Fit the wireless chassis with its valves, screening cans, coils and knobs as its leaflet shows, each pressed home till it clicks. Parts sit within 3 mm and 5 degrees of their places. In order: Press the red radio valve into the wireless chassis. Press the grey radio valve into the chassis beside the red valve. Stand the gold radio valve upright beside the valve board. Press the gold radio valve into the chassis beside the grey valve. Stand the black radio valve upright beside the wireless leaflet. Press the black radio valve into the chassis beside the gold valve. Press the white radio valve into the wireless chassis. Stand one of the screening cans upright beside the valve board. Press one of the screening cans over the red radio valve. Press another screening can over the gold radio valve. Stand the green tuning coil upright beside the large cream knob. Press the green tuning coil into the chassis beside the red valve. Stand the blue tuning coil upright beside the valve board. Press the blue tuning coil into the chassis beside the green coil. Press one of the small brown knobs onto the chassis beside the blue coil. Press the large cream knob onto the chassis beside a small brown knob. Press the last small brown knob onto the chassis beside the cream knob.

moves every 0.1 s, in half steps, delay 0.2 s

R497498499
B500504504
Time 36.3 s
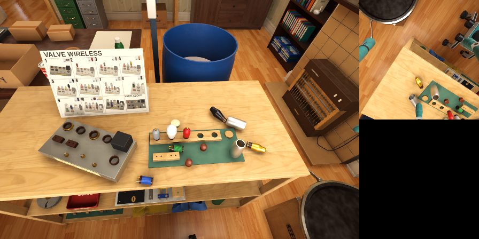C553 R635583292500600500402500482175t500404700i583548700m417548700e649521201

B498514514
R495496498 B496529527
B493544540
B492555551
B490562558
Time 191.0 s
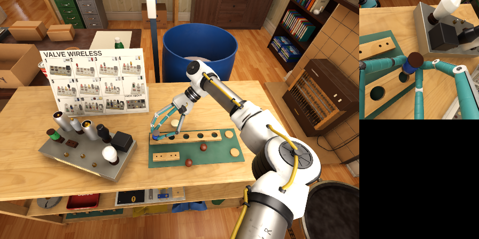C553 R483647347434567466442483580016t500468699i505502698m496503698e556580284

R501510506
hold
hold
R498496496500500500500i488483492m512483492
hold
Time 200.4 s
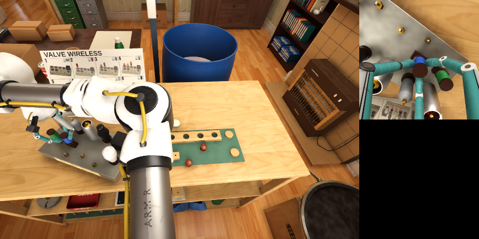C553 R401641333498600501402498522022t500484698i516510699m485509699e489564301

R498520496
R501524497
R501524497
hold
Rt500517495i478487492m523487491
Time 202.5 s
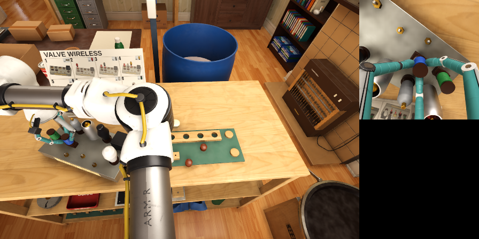C553 R401643333498600501402498522023t500483699i517510699m485509699e489564301

R500498496t500498500i501501500m498501500
R503474497500498500500t500494500i505503500m494503500
R509444496t500487500i510506500m490505500
R534418498500494500500i508504500
R565410498500490500500i504502500e562464497
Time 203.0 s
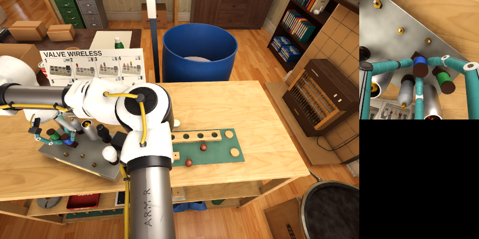C553 R402642334498600501402498522034t500478699i522513699m480512699e489564301

R606418502500486500500t500498500m498501500e597466497
R637430503500482500500e626474493
R659448504499478498500t500500501e641490488
R669462502499476498500e649500481
R672476503499474498500e646512475
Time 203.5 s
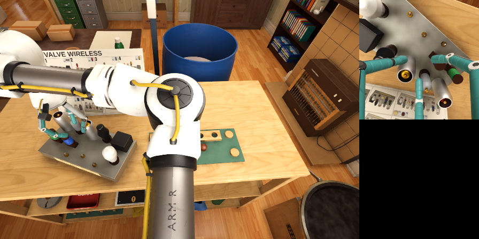C553 R418626334498600501401498514050t500468699i528516699m473516699e503557300

R674484502499476498500e645518467
R674492502499476498500e643522457
R674498502499476498500
R674506504499476498500
R673510505501474497500
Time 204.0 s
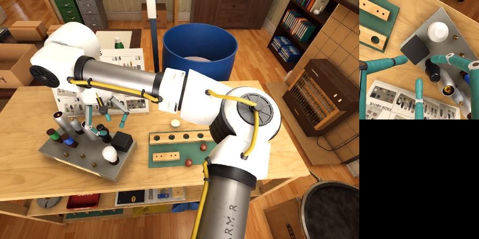C553 R452623335498600501400498497050t500468700i528516699m473516699e532559294

R674516504500474496500
R672522503500476496500
R672530503498476496500e602540425
R670536504499476498500
R669544502499476498500
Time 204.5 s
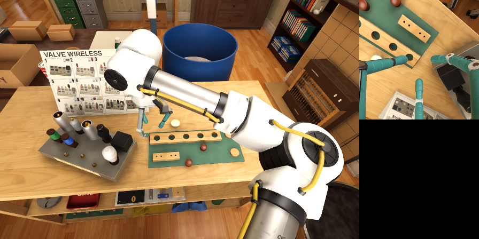C553 R486626337499600500402499480050t500469700i528516699m473516699e557567282

R665552502501476497500
R658566503501478497500
R650578504501480497500
R630590502499482498500
R606598502501486497500
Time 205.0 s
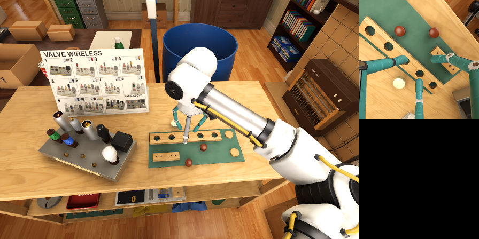C553 R518636338499600500406499465050t500469700i528516699m473516699e574575267

R572592499501490497500
R543578499502494499500
R521550497
R507526497
hold
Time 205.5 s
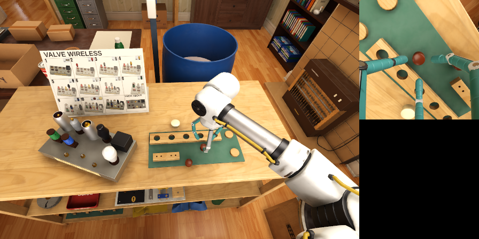C553 R535654338500600500409500458050t500469700i528516699m473516699e580580258

hold
hold
R498508496t500503500i498499500m502499500
R498518495t500505500i496498500m504498500
R498530495t500505500
R498534495t500505500i496498500m504498500
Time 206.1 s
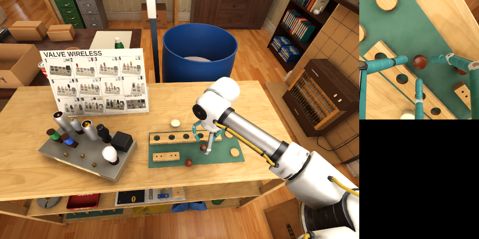C553 R536656338500600500410500457049t500469700i527516699m473516699e581580257

R498530496t500505500i497498501m504498501
R498522496t500505500i497498501m504498501
Rt500505500i496498500m504497500
R498504496t500505500i495497500m505496500
Rt500505500i495497500m505496500
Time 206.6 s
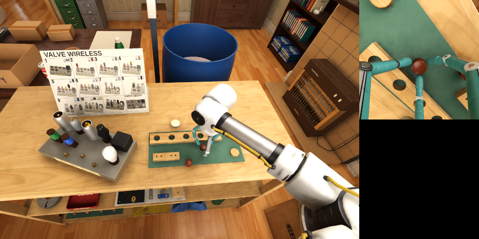C553 R536662338500600500410500457035t500478700i522513700m480512700e581580257

Rt500506500i496497500m505497500
Rt500504499i495497499m505497498
R499494498t500511496i486492495m514492494
R497474497t500518493i477487491m523486490
R489448496t500520492i475486489m525485489
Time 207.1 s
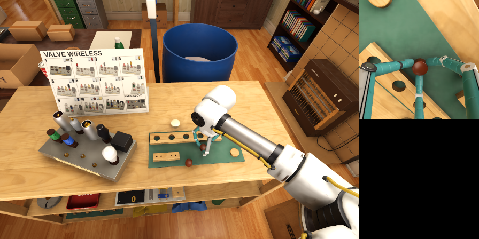C553 R536663338500600500410500457026t500482700i518510700m483510701e581581257

R466414493t500515494i479487491m521487491
R441394489t500512496i483489493m518489493
R404386485
R374390481m518490493
R351402478
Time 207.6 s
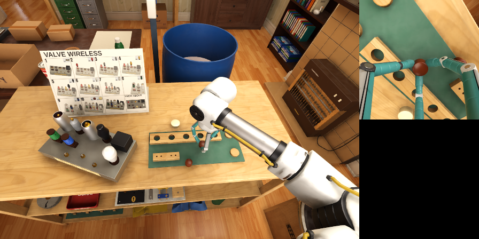C553 R532653337500600500410500457023t500484699i517510699m484509700e580580258

R339416477
R332430475
R327442473
R322452473
R320460472
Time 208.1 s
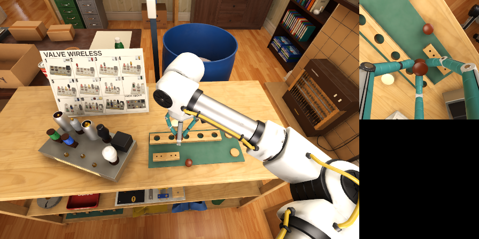C553 R505635334500600500410500457024t500484699i517510699m484509700e571575271

R320468472
R320474472
R320480472e373424560
R318486473e366420552
R318490473
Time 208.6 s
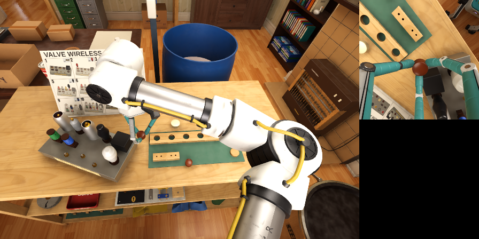C553 R470628330500600500410501457024t500484699i517510699m484509700e550570287

R320496474t500514496i481488492m521489492
R320508474t500512497i483489493m518490493
R320516474e343490530
R322530473t500512496i483490493
R331544474
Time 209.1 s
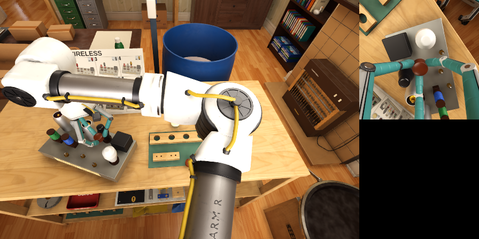C553 R435627326501600500410501457024t500483699i517510699m484509700e522558297

R356564476t500515495i481489492m520489492
R386578480t500516495i478487491m523488491
R431582487t500518494i476486490m525486489
R464574492e469534503
R487552495t500512496i483490493m518490493e488526503
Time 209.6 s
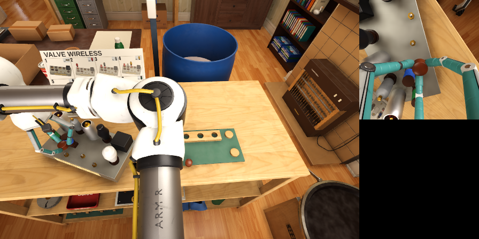C553 R404636322501600500410501457023t500483699i517510699m484509699e493561301

R497528497e496512502
hold
hold
hold
hold
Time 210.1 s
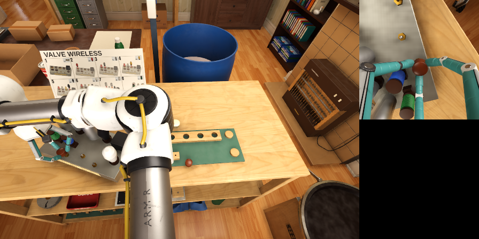C553 R399647321500600500410500457024t500483699i517510699m484509699e489565301

R504498498501500502500
R504500500502500505500
R504502500
R504504498
R501508497
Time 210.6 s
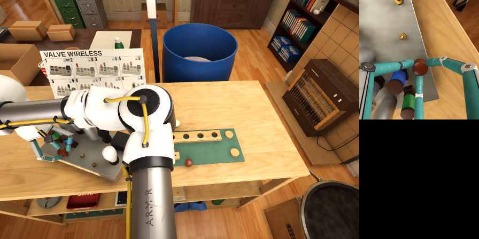C553 R400647322499600501410499457024t500483699i517510699m484509699e490565301

R499512498
R498518496
R499522498
R498526496
R499524498
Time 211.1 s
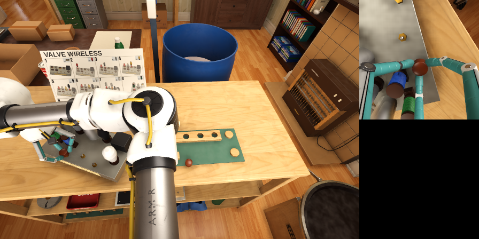C553 R400649322497600501410498457024t500483699i517510699m484509699e491567302

R501522497t500513496i481490493m519490493
Rt500515496i479489493m521488492
Rt500517495i477487492m523487491
Rt500518494i476486491m524486490
hold
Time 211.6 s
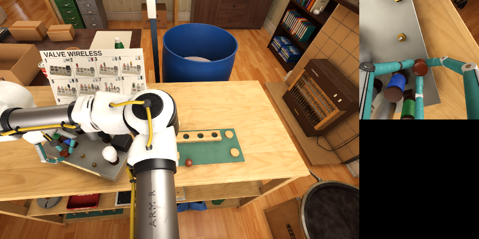C553 R400651322497600502410498457023t500483699i517510698m485509699e491568302

Ri476487491
hold
R501508497
R500500496
R500494496
R500488496
R500488496
Rt500514496i479489493m521488492
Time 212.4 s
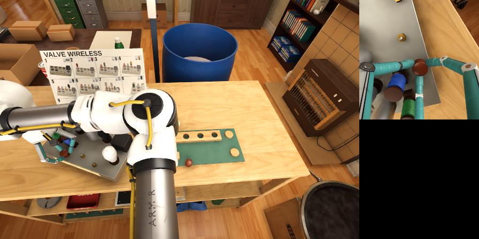C553 R400651322497600501410498457023t500484698i517510698m485509699e491568302

Rt500512497i481490494m519489493
Rt500514496i479488492m521487491
Rt500517495i477487491m524486490
Rt500518494i476486490m525486489
Rt500513496i481490493m519489493
R499496498t500504499i494496498m507496498
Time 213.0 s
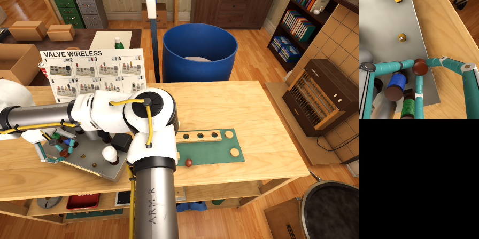C553 R400650322498600501410498457023t500484699i517510699m484509699e492568302

R499502498t500499500i501500500m499500500
Rt500498500i501501500
Rt500498500i501501500m498501500
Rt500498500i501501500m498501500
R500496496t500494500i504503500m495503500
R500472496t500489500i510506500m491505500
R501440497t500484500i513507500m487507500e505470496
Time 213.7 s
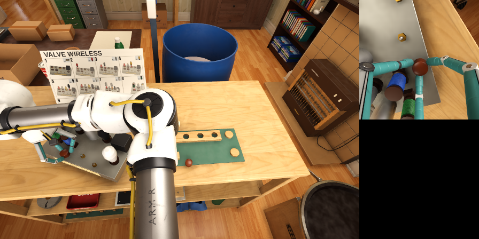C553 R400651322497600501410498457029t500480699i519511700m482511700e491568302

R506408499t500487500m489506500e508456494
R518390505t500492500
R547390518499504498500
R581398536499506498500e569462494
R617418553499510498500e597470492
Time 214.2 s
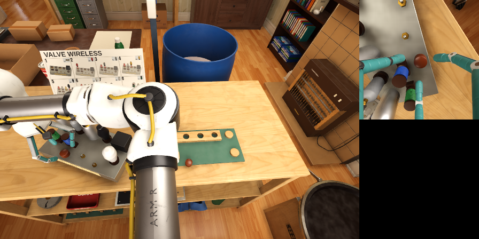C553 R401640322497600501410498457062t500462699i533519700m468519700e493563301

R644438564499510498500e610480491
R655458570499510498500e619494487
R661474573499512498500e618508485
R663488573499512498500e613518483
R666496574499512498500e609520479
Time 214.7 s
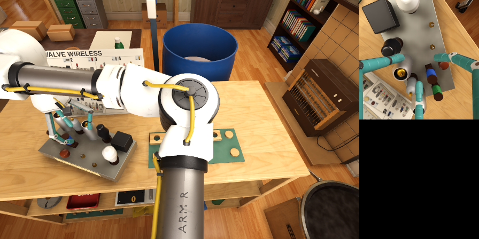C553 R422625332498600501407498462063t500462699i533519700m467519700e510557299

R665508572499512498500e600526478
R664516574499512498500e592526475
R661524573501512497500e583528475
R661534573501512497500e576528473
R658544571501512497500
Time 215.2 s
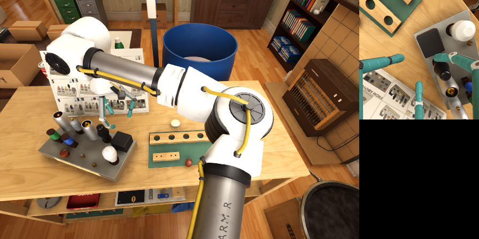C553 R454624347498600500405498470063t500462699i533519700m467519700e532560295

R657554569501512497500
R649570566501512497500
R641586563501510497500
R622600554501508497500
R597608542501506497500e514536496
